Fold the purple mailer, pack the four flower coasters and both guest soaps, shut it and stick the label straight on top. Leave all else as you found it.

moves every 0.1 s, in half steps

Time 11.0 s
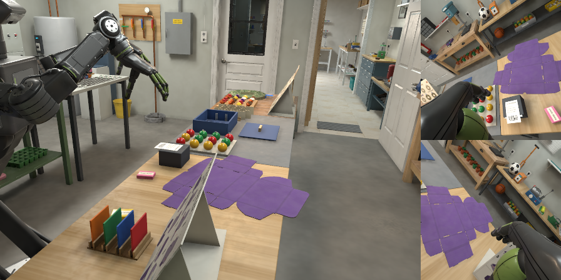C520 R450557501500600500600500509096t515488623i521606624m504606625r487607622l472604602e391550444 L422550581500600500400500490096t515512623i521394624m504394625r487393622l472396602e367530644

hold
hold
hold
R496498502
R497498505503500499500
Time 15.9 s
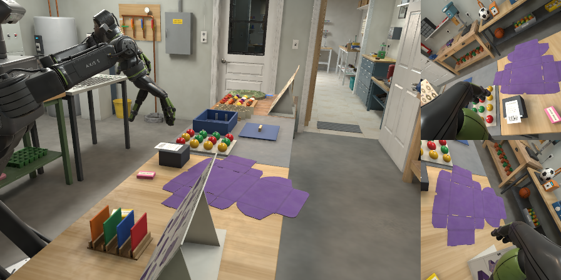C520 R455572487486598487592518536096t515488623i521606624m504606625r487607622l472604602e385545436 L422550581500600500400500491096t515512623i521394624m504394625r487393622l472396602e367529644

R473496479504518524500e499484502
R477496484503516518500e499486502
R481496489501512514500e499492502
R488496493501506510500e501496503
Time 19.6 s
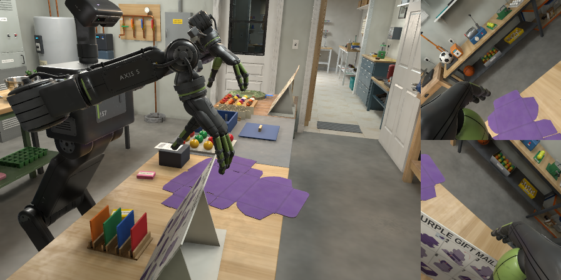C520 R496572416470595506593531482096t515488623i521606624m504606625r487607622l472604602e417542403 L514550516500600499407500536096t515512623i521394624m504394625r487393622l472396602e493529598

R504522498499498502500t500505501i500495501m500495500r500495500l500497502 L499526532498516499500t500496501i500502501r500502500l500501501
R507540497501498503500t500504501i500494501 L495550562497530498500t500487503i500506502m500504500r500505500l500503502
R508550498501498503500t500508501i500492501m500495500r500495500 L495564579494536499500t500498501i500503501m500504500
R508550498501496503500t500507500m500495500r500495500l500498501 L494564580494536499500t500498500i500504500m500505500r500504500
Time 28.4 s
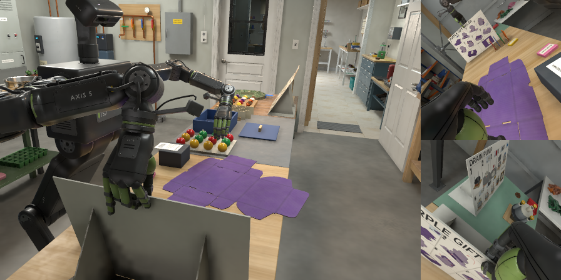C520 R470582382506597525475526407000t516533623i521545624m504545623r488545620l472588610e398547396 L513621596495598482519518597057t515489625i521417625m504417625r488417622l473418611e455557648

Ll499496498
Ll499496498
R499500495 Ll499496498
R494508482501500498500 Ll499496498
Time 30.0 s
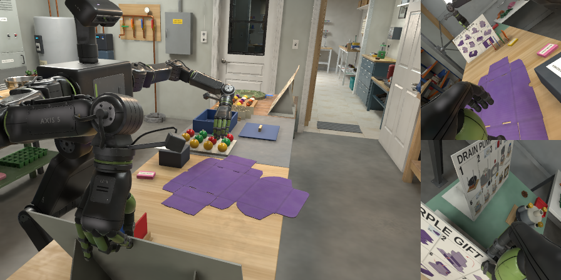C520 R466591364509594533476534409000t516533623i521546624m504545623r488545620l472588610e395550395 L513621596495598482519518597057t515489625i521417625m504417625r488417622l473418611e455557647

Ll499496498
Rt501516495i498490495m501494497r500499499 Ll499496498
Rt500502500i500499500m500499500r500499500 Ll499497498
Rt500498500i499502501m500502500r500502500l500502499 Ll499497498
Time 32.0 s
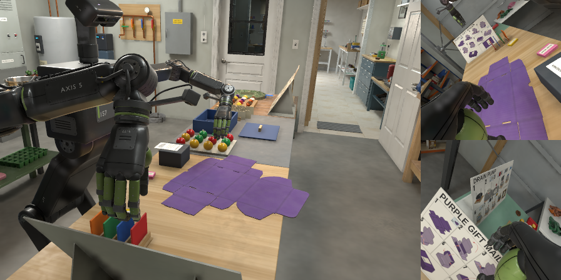C520 R471577377501599515496515401051t515514624i521580625m504580625r488581622l472586610e396545396 L513621596495598482519518597057t515489625i521417625m504417625r488417622l473418611e455557648

R545512611488444500500 Ll499496498
R541522614491444499500e511504502 Ll499496498
R537534613492444498500e511504502 Ll499496498
R529546611495444497500e509508501 Ll499497498
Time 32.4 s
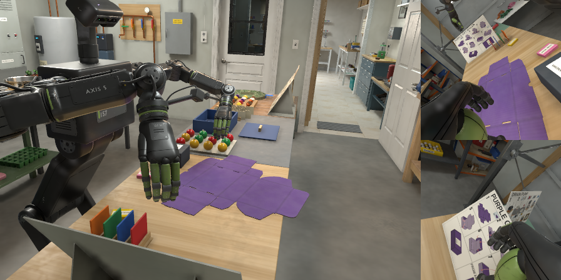C520 R480583401497600506537507408051t515514624i521580625m504580625r488581622l472586610e399546396 L513621596495598482519518597057t515489625i521417625m504417625r488417622l473418611e455557648

R525554609498444496500 Ll499497498
R524558608498444496500 Ll499497498
R525560606499444495500 Ll499496498
R522560607499444495500 Ll499496498
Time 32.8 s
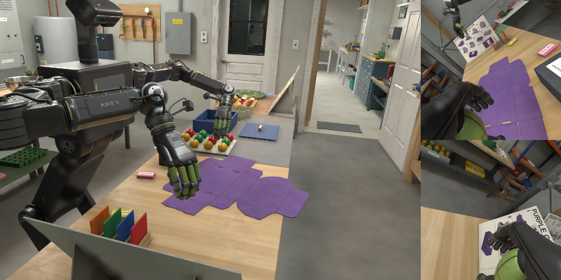C520 R486596424498600503572503431051t515514624i521580625m504580625r488581622l472586610e403550397 L513621596495598482519518597057t515489625i521417625m504417625r488417622l473418611e455557648

R519558607498446496500 Ll499496498
R514556609499450495500e538522511 Ll499497498
R505554608500454496500e539518512 Ll500497498
R493550608501458494500t500499500i500501500m500501500 Ll500497498
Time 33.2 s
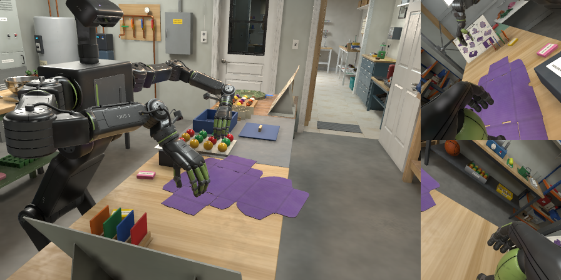C520 R489609448500600500593500462051t515514624i521580625m504580625r488581622l472586610e412555399 L513622596495598482519518596057t515489625i521417625m504417625r488417622l473418611e455557648

R483548609502462492500 Ll499496498
R473546610502466492500r500501500 Ll499496498
R466544610504470493500t500499500 Ll499496498
R463542611505472491500t500499500i500501500m500501500e547538531 L498510499l499496498
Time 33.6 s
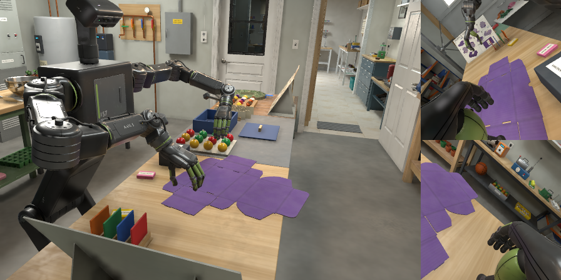C520 R485618470505600502599496484053t515513624i521581625m504581625r488581621l472586610e421563404 L513621596495598482519518597057t515489625i521417625m504417625r488417622l474418611e455557648

R463542611505472491500r500501500e552540541 L500536500l499496498
R463542611504472493500t500499500i500501500r500501500e554548546 L500558500l499497498
R462542610504472493500e551554554 L501564498l499497498
R462542610505472491500t500499500i500501500m500501500r500501500l500499500e548554559 L500560500l499497498
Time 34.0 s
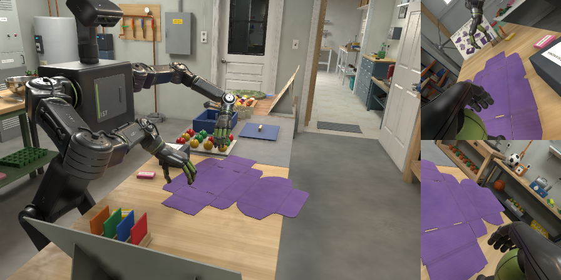C520 R476628498510599507599489507055t515512624i521582625m504582625r488582621l472586610e433573414 L514634596495598482519518596057t515489625i521417625m504417625r488417622l474418611e459560646

R462542610505474491500e546558567 L500556500l499496498
R466542599504476493500e537556567 L498552499l499496498
R475542572503482495500e521546550 L498546499l499496498
R486546543502488497500e506536532 L498542499
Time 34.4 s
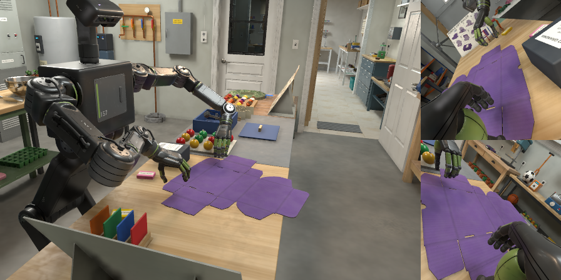C520 R471638517513599511596485523056t515512624i521582625m504582625r488583621l472585610e440585428 L514646596495598482519518596057t515489625i521417625m504417625r488417622l473418611e463563643

R494552517e495532516 L499540497l499497498
R499554502e489530507 L498532496l499497498
R499554497e488528504 Ll499497498
R499542497 Ll499496498e507496497
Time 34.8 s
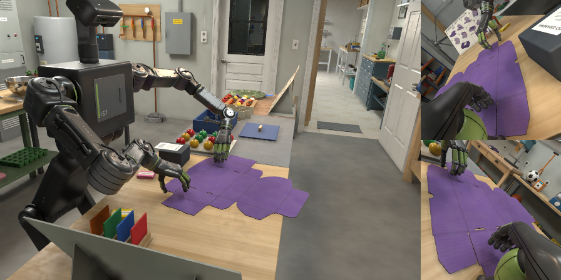C520 R471650518513598512596484524056t515512624i521582625m504582625r488583621l472585610e439591430 L514651596496598483519518597057t515489625i521417625m504417625r488417622l473418611e465566641

R498520499 L497502501l499496498
R498504499 Ll499496498
Rt501499500 Ll499496498
Ll499497498
R503500495 L499502495l499497498
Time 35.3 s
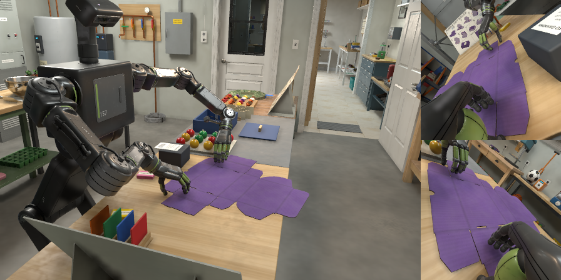C520 R471651518513598512596485524056t514512624i521582625m504582625r488583621l472585610e438592430 L514651596496598483519518597056t515488625i521417625m504417625r488417622l473418611e466565641

R511500493 L503500490l499497498
R520500482501500498500 L509500482t499501500l499496498
R528500465501502498500 L512500472497496501500l499496498
R532502454501504498500 L515500464498494499500t497499499l499496498
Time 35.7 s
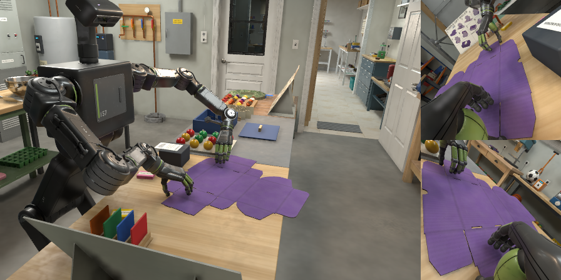C520 R475651515513598512596484524058t517510624i521582625m504582625r488583621l472585610e437591427 L516651593495598483517518597059t517492625i521417625m504417625r488417622l473418611e467566640

R533500452e489478472 L512500461498494499500t496498499l499496498
R534500451499504497500t497501501e490476473 L512500461498494499500t496497500l499497498
R533500450499504497500e486480473 L513500463499494502500t497497500l499497498
R532502451499504497500t496502500e485484475 L513500463499494502500t498496500l499497498
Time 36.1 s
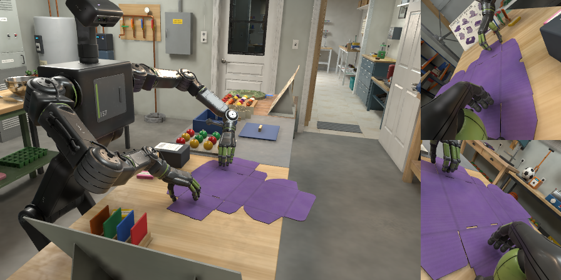C520 R481651507514598512596484522058t517510625i521582625m504582625r488583621l472585610e434586421 L519651587497598483513517598059t515492624i521417625m504417625r488417622l473418611e469567638

R532502451500504496500e486484477 L511500462498494499500l499496498
R534502451 L513500463498494499500t499496500l499496498
R534502451499504497500t496501500 L513500463498494499500t499496500l499496498
R534502451499504497500t496501500 L514500462498494499500t500496501l499496498
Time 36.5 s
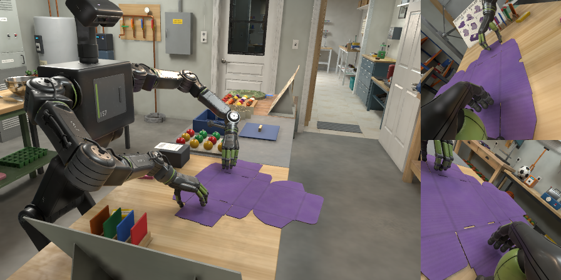C520 R489651496516598512597482519057t516511624i521582625m504582625r488583621l472585610e432582417 L523651579497598483508517598058t514490624i521417625m504417625r488417622l473418611e472568636

R532502451500504496500 L511500462498494499500t500496501l499497498
R532502451500504496500 L511500462498494499500t500496501l499497498
R533502452499504497500 L511500462498494499500l499497498
R534502451499504497500e493486489 L514502462499494502500t500496500l499496498
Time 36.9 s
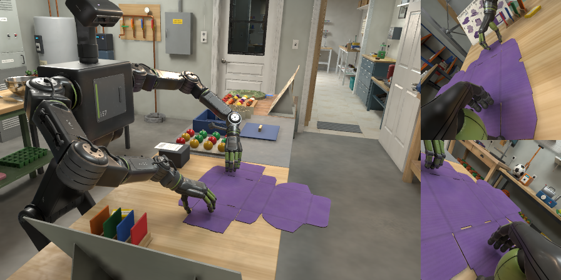C520 R495651488517598512597481517057t515511624i521582625m504582625r488583621l472585610e429579414 L525651572498598483504517598057t515490625i521417625m504417625r488417622l473418611e474569634

R533502452500504496500t497501500e493486489 L514502462499494502500l499496498
R533502452 L513502463498494499500l499496498
R532502451500504496500 L511502462498494499500l499496498
R531502453 L511502462l499497498
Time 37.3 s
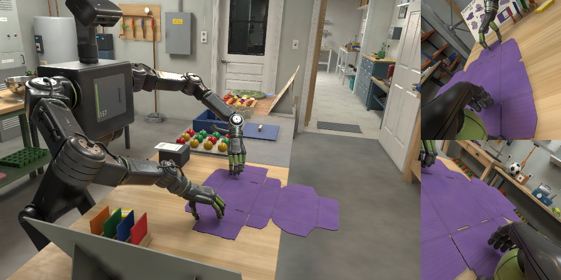C520 R503651477519597511597479514056t515511625i521582625m504582625r488583621l472585610e428576412 L529651564499598483499517598057t515489625i521417625m504417625r488417622l473418611e478570630

R527502460501504498500 L511502467498498499500l499497498
R522502464501506498500 L513502471498496499500l499497498
R521502466500506496500 L512502472t499497499l499496498
R521502466500506496500 L512502472t498497499l499496498
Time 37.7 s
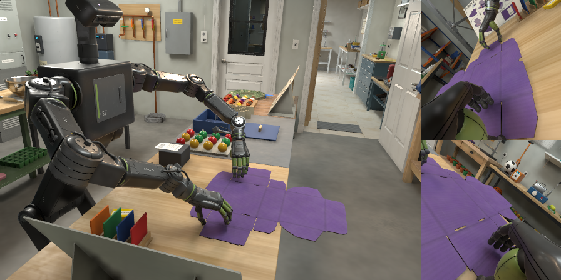C520 R508650470521597511597478511056t514511625i521582625m504582625r488583621l472585610e427575411 L532651558499599483497517598057t516489625i521417625m504417625r488417622l473418611e480571627

R521502466t498500500 L513502471498498499500l499496498e518504478
R521504466501506498500 L513500471l499496498
R520504467502506497500 L512500472498498499500t498498500l499497498
R515504472 L507500476l499497498
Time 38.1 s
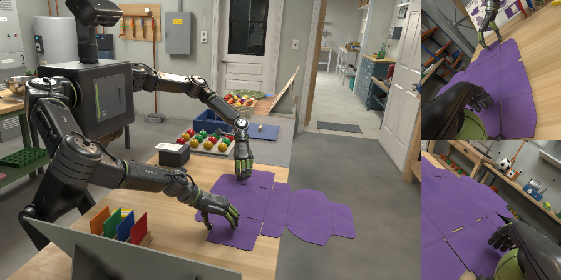C520 R513650464522597512597477507056t515511625i521582625m504582625r488583621l472585610e427575411 L535651552500598483495517598056t515488624i521417625m504417625r488417622l473418611e484572622

R506504483499502497500 L504500486l499497498
R501504491 Ll499496498
Lt498499501l499496498
Ll499496498
R500504496t498499499 L501500498l499496498
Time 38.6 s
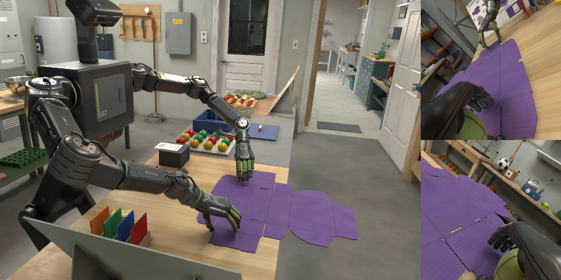C520 R514650462523597511597477506056t515511625i521582625m504582625r488583621l472585610e427575410 L536651551500598482495518598056t515489625i521417625m504417625r488417622l473418611e484572621

R508504495e509496505 L507502497l499497498
R515502495e514496508 L512502496l499497498
R518502494 L515502498t498500500l499497498
R509492496t498499500i500502500m500502500r500502500l500502500 L510490499t497502500i500498500m500499500r500498500l499495498e498508499
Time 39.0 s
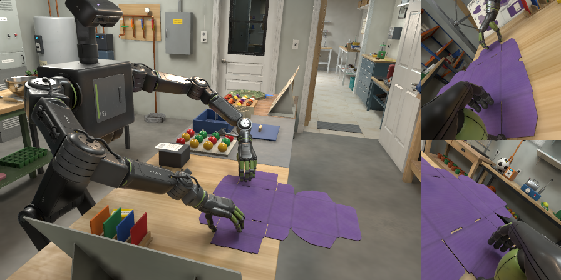C520 R517650461522597511597477506059t514509624i521582625m504582625r488583621l472585610e429574412 L538650550500598483495517598055t516488625i521417625m504417625r488417622l473418611e486573620

R496468500t498500501 L496468502t497503499
R487444506493496500500t500491501i500510500m500510500r500510500l501506498 L489446491502498501500t499509499i500493500m500492500r500492500l500490497
R481434512480486502500t502489501i500512500m500512500r500512500l500509497 L496432465510496503500t501508500m500493500l499490497
R480440514469478505500l500509497 L505436442516494505500r500495500l500493498
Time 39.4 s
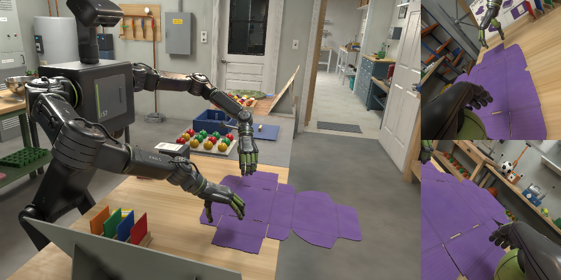C520 R515641462522598505597478512074t514502625i521591625m504591626r487592622l473591608e430565410 L538641547499599485493515599068t513495624i521411625m504411625r488410622l473412609e485568621

R480450514466474510500 L513448433517490506500l499495498
R476460513465470512500e531406526 L517460433517486503500t501500500e535460449
R470464515464466513500e526418527 L518464431514486499500e537460443
R465464516466464514500e516440524 L517466429511484497500e529466440
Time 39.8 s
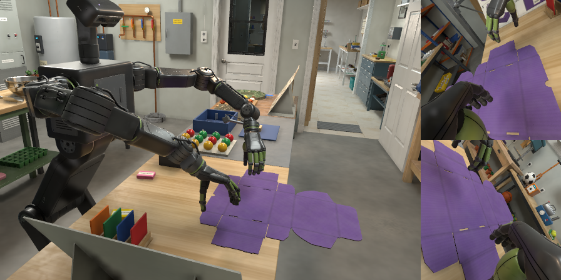C520 R509631465514597481591495541083t515498625i521596625m504596625r487596621l472597606e435547414 L542631531497600498483501599072t515497625i521410625m504410625r488409622l473410609e493560611

R462466517469462516500e509452517 L517468429508480495500e526468441
R457468516469458516500e505458515 L519470425504478493500e524466437
R455472517469454516500e505464515 L520472421502478492500
R454474519471450517500e503468514 L520476421501476491500
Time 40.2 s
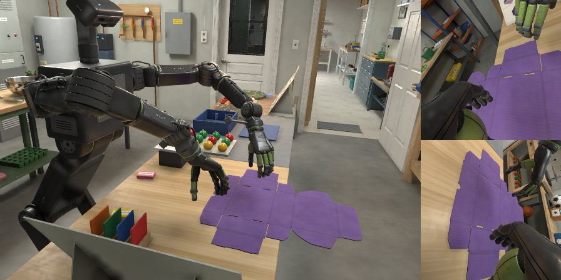C520 R500625468512592462573517566083t515498625i521596625m504596625r487596621l472597606e436538417 L547625515502600501467499594072t515497625i521410625m504410625r488409622l473410609e498552598

R451474519473448518500e505460519 L519478418496474491500
R446476519474444519500 L517482417492472490500
R445476518476442521500 L517482417488472488500e507476427
R445478518479438520500 L516486416486474489500e505498433
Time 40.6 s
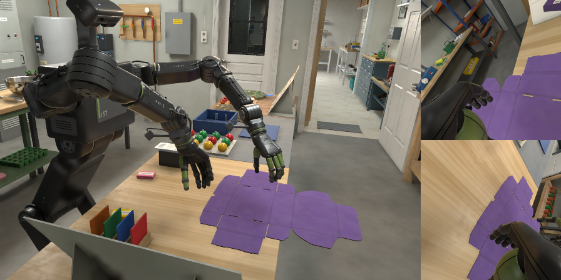C520 R489620471518586451536540584083t515498625i521596625m504596625r487596621l472597606e437529422 L552622497509599496449508586072t515497625i521410625m504410625r488409622l473410609e500546582

R445478518480436521500 L512490414481472489500e505516438
R443480517481434519500 L511496413478472489500
R441484516484432518500 L507506415474474489500
R442484514488430521500 L505510430476478490500
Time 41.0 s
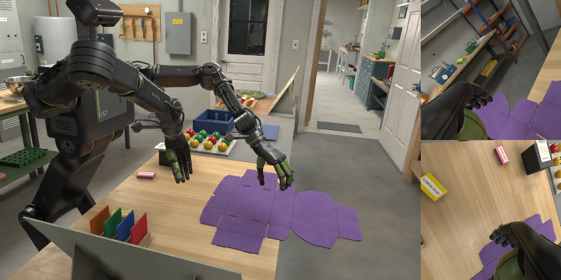C520 R478616475530583452486553583083t515498625i521596625m504596625r487596621l472597606e436524423 L554622478518597482436526572072t515497625i521410625m504410625r488409622l473410609e501551570

R442486514489426522500 L503508464
R441492513492424521500e503508499
R438500514494422522500e506510501 L499496502498498499500
R447504510496434519500 L496498502
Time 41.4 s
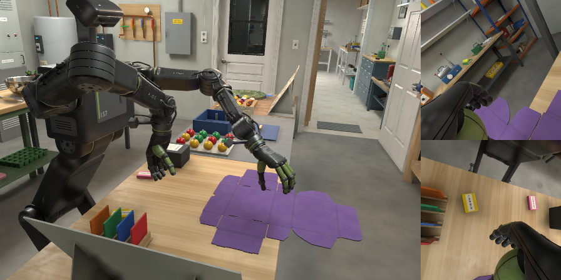C520 R467615478539585465441552562083t515498625i521596625m504596625r487596621l472597606e436525423 L555623475520596479433529569072t515497625i521410625m504410625r488409622l473410609e501556568

R471504506498464511500
hold
hold
hold
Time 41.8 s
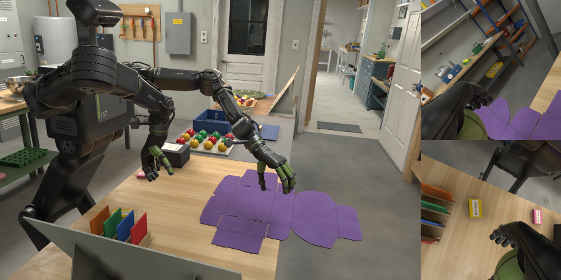C520 R463616479540587471429550551083t515498625i521596625m504596625r487596621l472597606e437527423 L555623475520596479433529569072t515497625i521410625m504410625r488409622l473410609e501556568

R497498501
hold
R497498501 L495498504
hold
hold
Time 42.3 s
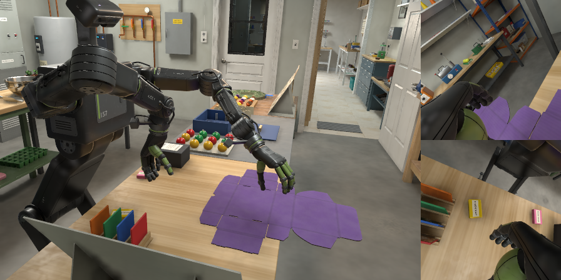C520 R463616479540587471430550551083t515498625i521596625m504596625r487596621l472597606e437527423 L555623475520596479433529568072t515497625i521410625m504410625r488409622l473410609e501556568

hold
B502501501
B509506503
B520515506
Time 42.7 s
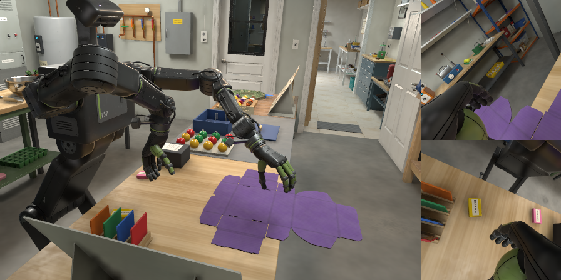C520 R465615479541587472430550551083t515498625i521596625m504596625r487596621l472597606e439527423 L557622476521596479433529568072t515497625i521410625m504410625r488409622l473410609e502557569

B531523510
B540528513
B544531514
B544532514
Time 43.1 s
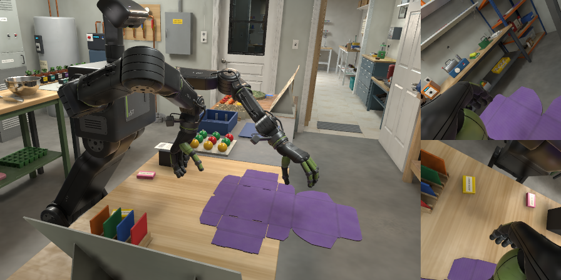C520 R490616489541587473427549548083t515498625i521596625m504596625r487596621l472597606e462527431 L581623489521596480430529565072t515497625i521410625m504410625r488409622l473410609e520557578

B540529512
B533523510
B523516508
B512508504
